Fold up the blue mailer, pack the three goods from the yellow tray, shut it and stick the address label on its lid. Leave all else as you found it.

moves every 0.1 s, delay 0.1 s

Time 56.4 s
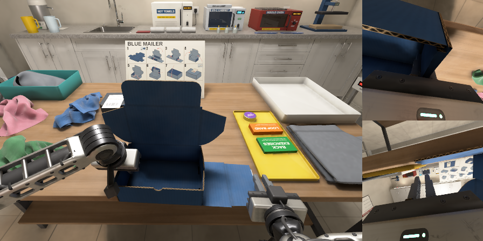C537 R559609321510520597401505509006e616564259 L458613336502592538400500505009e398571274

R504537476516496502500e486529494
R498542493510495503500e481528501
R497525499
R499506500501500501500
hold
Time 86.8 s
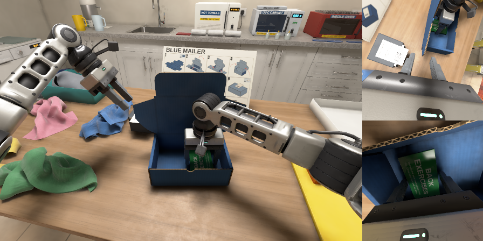C537 R517611345500600500400500499083e571558298 L460569363557582500500500400039e416549297

R505443499500499500500e508474506
R513449498500495500500
R532469496500487500500
R551489493499480500500
R561500492499476500500
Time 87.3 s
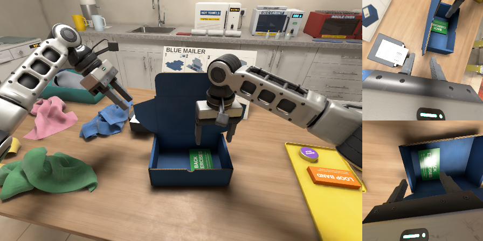C537 R531589343500600500402500480083e584549296 L460569363557582500500500400039e416549297

R564502492500474500497
R565504494500474500500
R566506497500474499500
R565508499500474499500e533493473
R564509498500474500500
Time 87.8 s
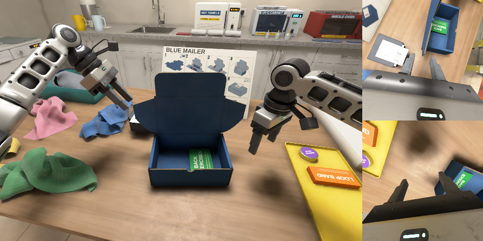C537 R567592340500600500423500436080e607547281 L460569363557582500500500400039e416549297

R563512495500473500500
R563515491500473499500
R561516487500474499500
R558516485500475500497
R556516485500475500500
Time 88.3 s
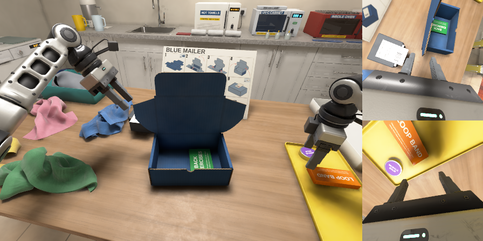C537 R601600335500600500463500407077e620546265 L460569363557582500500500400039e416549297

R552515486500477499500
R532510492500486499500
R510503498500495500500
R500500500
hold
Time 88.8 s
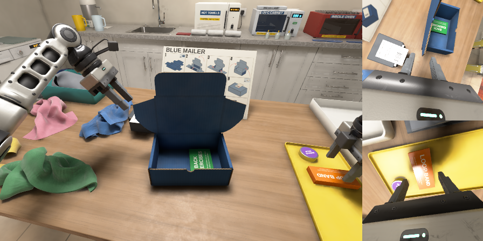C537 R616604331500600500485500401077e623545259 L460569363557582500500500400039e416549297

R500502500
R500515499500501500500
R500527498
R501526499
R501519500e499502501
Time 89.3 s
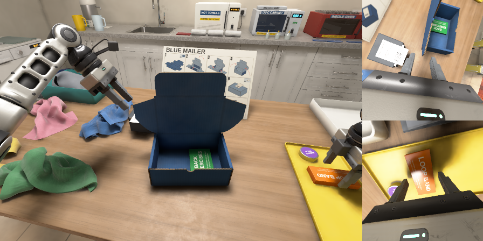C537 R616613330500600500484500401077e622548259 L460569363557582500500500400039e416549297

R500510500
hold
hold
R500499500500500500496
hold
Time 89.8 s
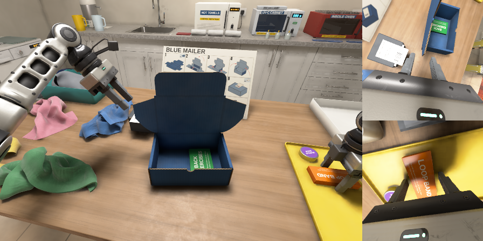C537 R616615330500600500484500401073e622548260 L460569363557582500500500400039e416549297

R499500500500500500496
hold
R500500500500500500496
hold
R500500500500500500496
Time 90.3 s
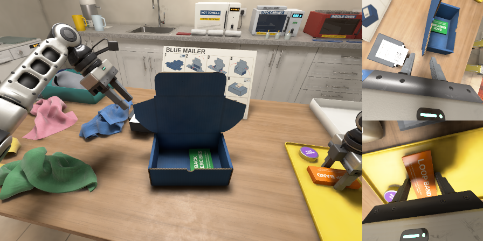C537 R616615330500600500484500401065e622548260 L460569363557582500500500400039e416549297

hold
R500500500500500500496
hold
R500500500500500500496
hold
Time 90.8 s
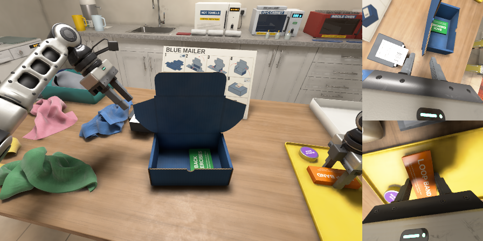C537 R616615330500600500484500401054e622548260 L460569363557582500500500400039e416549297

R500500500500500500496
hold
R500495500
R500486500
R500479500
R500477500
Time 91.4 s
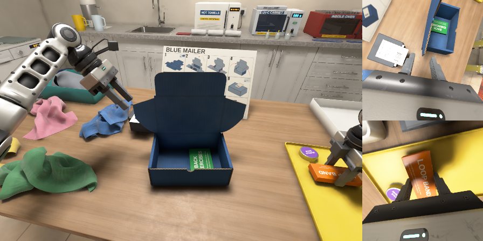C537 R616610330500600500484500401054e622546259 L460569363557582500500500400039e416549297

R500482500
hold
R500499500
hold
R500500500
R487496503500505500500
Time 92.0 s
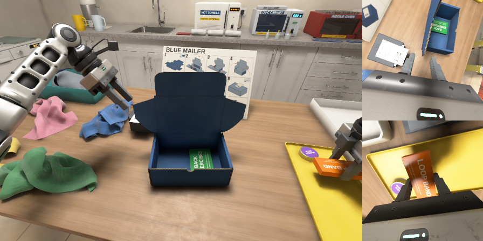C537 R616605330500600500484500401054e623545259 L460569363557582500500500400039e416549297

R463490508500513500500
R446486512500518499500
R441485513500519500500
R442485513500520501500
R442485512500520501500e480499530
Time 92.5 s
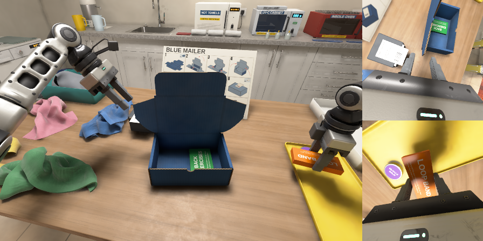C537 R592599336500600500457500410054e616547270 L460569363557582500500500400039e416549297

R440485511500520500500
R437485509500521500500
R435486507500522500500
R434488504500522500500
R434492502500522501500
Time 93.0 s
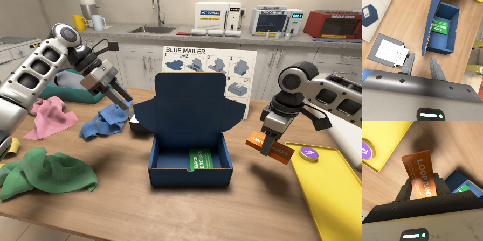C537 R557591341501600500425501434054e600548287 L460569363557582500500500400039e416549297

R435496502500522501500
R436498504500521500500
R438499505500520500500e453498521
R439499505500520501500e452497517
R440499504500520501500e449496514
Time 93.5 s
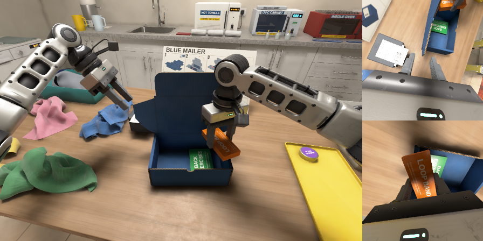C537 R521589343500600500405500468054e574548300 L460569363557582500500500400039e416549297

R442502504500519500500
R445506504501517500500
R458516503501513500500
R478531502500507501500
R494542501500503501500
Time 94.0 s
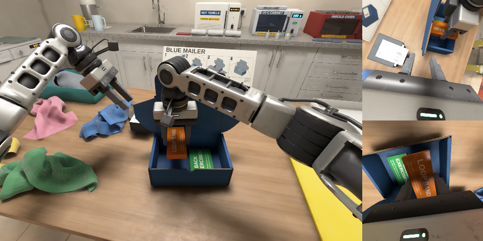C537 R494594345501600500400501498054e551550302 L460569363557582500500500400039e416549297

R500545501
R500539500
R500529500
R500517500
R501507500
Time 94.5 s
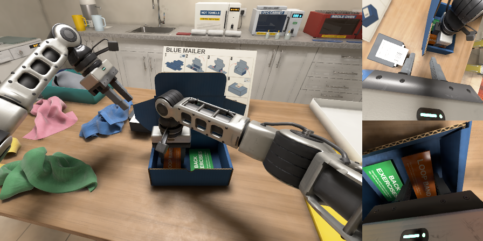C537 R493615345500600500400500500054e549558299 L460569363557582500500500400039e416549297

R500501500
hold
hold
R500500500500500500510
R500500500500500500509
hold
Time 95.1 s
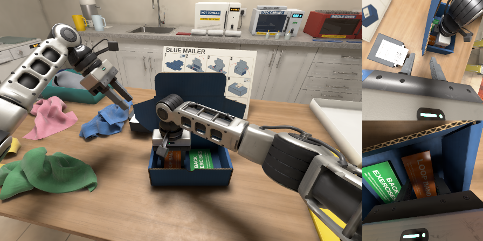C537 R493616345500600500400500500063e549559299 L460569363557582500500500400039e416549297

hold
R500486500
R500463500e505481507
R502447500
R505445500
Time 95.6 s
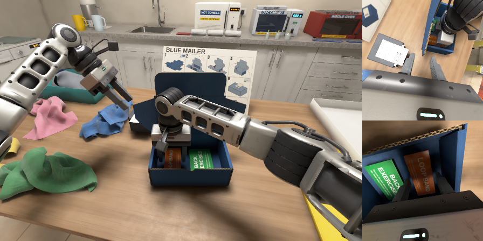C537 R493605345500600500400500500063e551552301 L460569363557582500500500400039e416549297

R517457499500500500503
R537477499501499500500
R552492499502499500500
R557499498502500500500
R557501498502500500500e551502488
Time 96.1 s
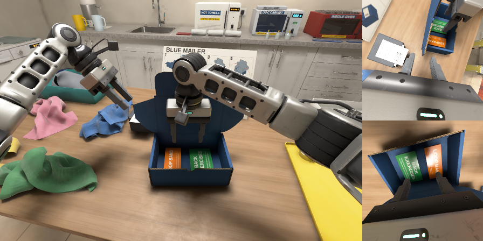C537 R511589344500600503400500499066e571549300 L460569363557582500500500400039e416549297

R557501498502499500500
R558501498502499500504
R559502499502499500500
R560503503502499499500
R561506507502500499500
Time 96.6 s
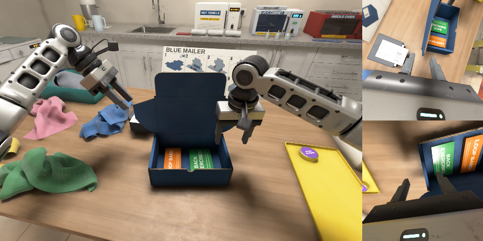C537 R543590343499600507400499497070e597550289 L460569363557582500500500400039e416549297

R561509510503500500503
R561511512503499500500e527496477
R561512513503499500500
R559514511
R557515509502500500504
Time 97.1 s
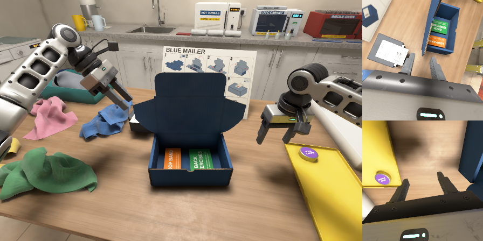C537 R578596349499599512400500496073e610549277 L460569363557582500500500400039e416549297

R556513509503499500500
R556513509503499499500
R555514509503500499500
R542511507
R519504503501500500500
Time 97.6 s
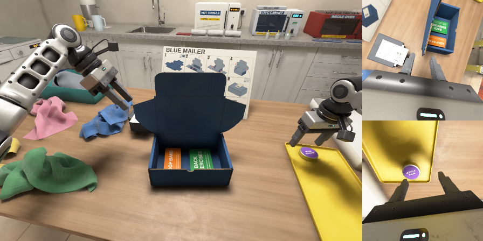C537 R608604354499599516400500495077e613550273 L460569363557582500500500400039e416549297

R502500501
hold
hold
hold
R501515499
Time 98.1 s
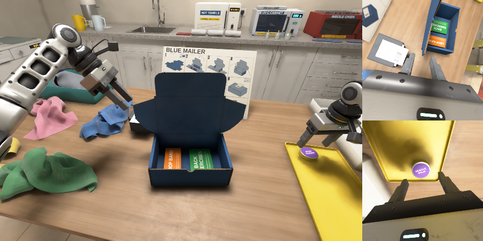C537 R611604354499599517400500495077e613550273 L460569363557582500500500400039e416549297

R502528498
R501527498
R500518500e499502499
R500509500
hold
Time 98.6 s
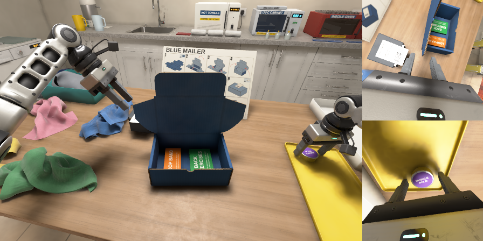C537 R611615354499599517400500495077e613553273 L460569363557582500500500400039e416549297

hold
R500501500500500500474
hold
R500500500
hold
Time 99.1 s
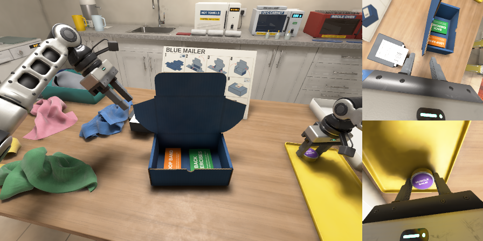C537 R611615354499599517400500495055e613553273 L460569363557582500500500400039e416549297

R500495500
R500485500500500500495
R500478500
R500477500
R500482500
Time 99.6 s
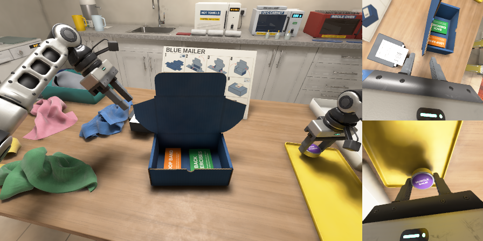C537 R611607354499598517400500495054e614550272 L460569363557582500500500400039e416549297

hold
hold
hold
R500500500
R496499500
R476493497
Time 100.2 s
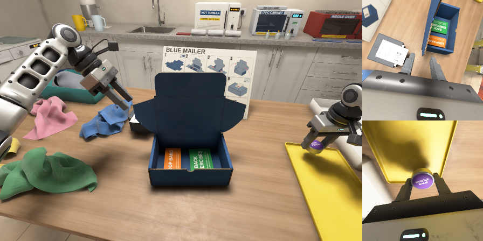C537 R611605354499599517400500495054e614550272 L460569363557582500500500400039e416549297

R454487493
R444484492
R442484492500501500500
R442485492
R441485491e488498515
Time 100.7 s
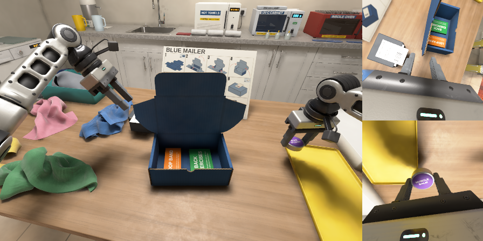C537 R585598350500598518400501496054e612550275 L460569363557582500500500400039e416549297

R440485489499501501500
R438486487
R437489488500501500500
R437491491500501500500
R438495496
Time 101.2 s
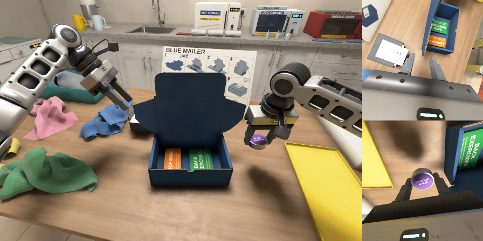C537 R550591344500598518400500498054e599551287 L460569363557582500500500400039e416549297

R439498501e460499526
R440500503500501500500
R445504503
R463517502
R481532501
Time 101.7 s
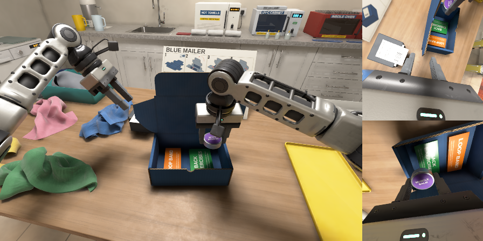C537 R518591345501599517400501499054e577552298 L460569363557582500500500400039e416549297

R493541501
R498541501
R501533500
R501522500
R501511500
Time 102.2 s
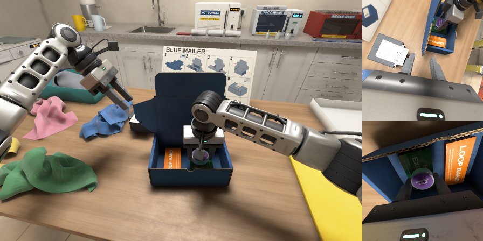C537 R515611345500599517400500499054e575561295 L460569363557582500500500400039e416549297

hold
hold
R500500500500501500510
hold
hold
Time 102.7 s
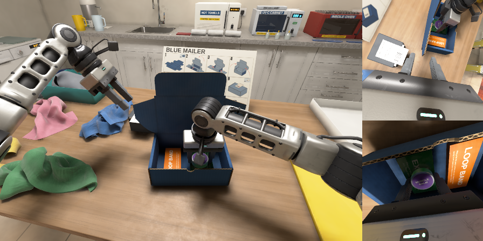C537 R515612345500598517400500500064e575561295 L460569363557582500500500400039e416549297

hold
R500486500
R500462500e503481506
R504449500501497501500e509475506
R511451499501494502500e515478502
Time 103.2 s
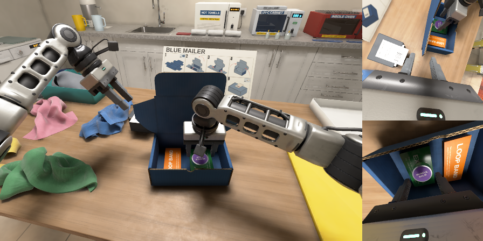C537 R516599345499598518400500498064e577555297 L460569363557582500500500400039e416549297

R525466499502487503495
R542484498505478504500
R553497498507472506496
R556502497507470507500
R556504500507469507496
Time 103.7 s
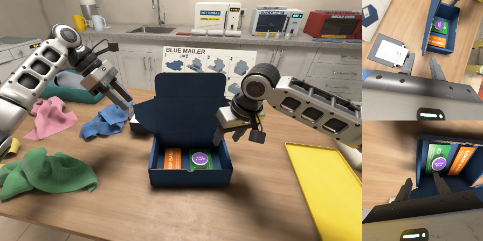C537 R539590344481595523410493457056e602552284 L460569363557582500500500400039e416549297

R557506505507468506500
R551503512507467506496
R537495518508466507500
R517482523508466507496
R495468527508466506500
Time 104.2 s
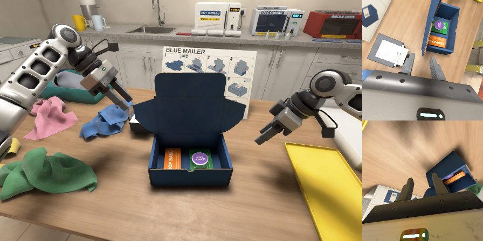C537 R562588351455588516454492412044e611552276 L460569363557582500500500400039e416549297

R481459528508468506496
R479458526507470506500
R483465521506475505500
R490481511504487502500
hold
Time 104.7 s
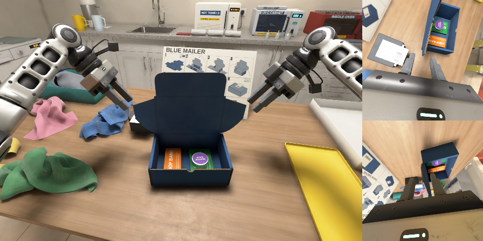C537 R553569363442582500501501400040e593542293 L460569363557582500500500400039e416549297

R501501501500500500500
R501501501
hold
R498503500500500500492 L502503500500500500493
R492513500 L508512499500501500500
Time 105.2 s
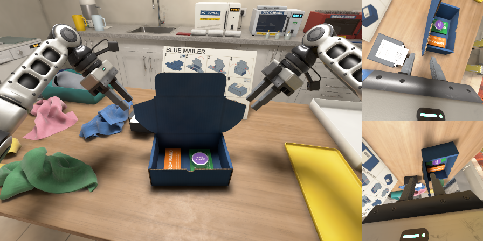C537 R553569363442582500501501400032e592542293 L460569363557582500500500400032e416549297

R485521499500499500493 L514521499500502500493
R484523499e498509501 L515523499
R486519500499499500500 L513519498500501500500
R492511500 L508512499
R497505500500500500475 L503505500500500500475
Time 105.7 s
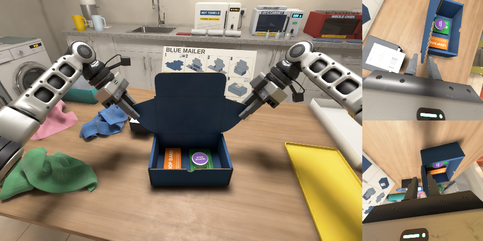C537 R546579363442582498502500400025e590546294 L467579363557582499497500400025e419555296

hold
hold
hold
R500500499500504500500 L500500498500496500500
R500500494500516500500 L501500493500485500500
R499500488501526500500 L502501488500475500500
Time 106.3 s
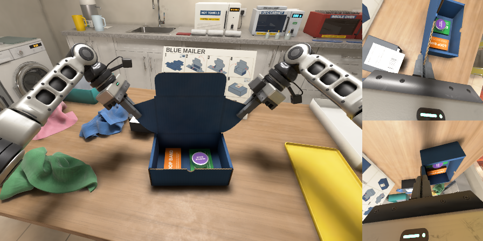C537 R546579362443582502497500400002e595549290 L467579362557582502504500400002e415558293

R497500485501529500500 L504501485500471500500
R495500486501530500500 L505501486500470499500
R493501487501530500500 L506501487501470499500
R492501487501529501500 L508501487501470499500
R491501487501529501500 L509502488501470499500
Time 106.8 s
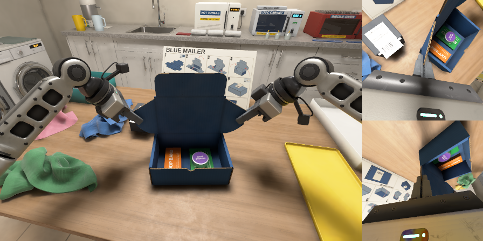C537 R543580355453581535443503418002e609553277 L469580355547581535556503417002e406569282

R490502488501529501500 L510502489502470499500
R488502489502529501500 L511502490502471499500
R488503491502529502500e491505508 L512503491502471498500
R487503492502529503500e487507512 L513503493503471498500
R487503493503529503500 L513504494503471497500
